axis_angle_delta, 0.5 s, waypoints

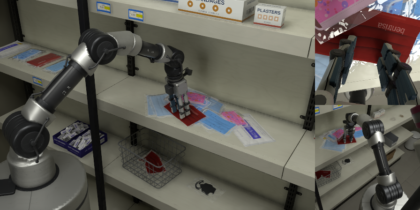R 319 -570 480, 10 -18 -98, -92 -40 -2, 46. Camera -992 -227 1270, 85 -16 -49, -18 -98 0

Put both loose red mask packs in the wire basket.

position: 0.1 -0.2 -1.2
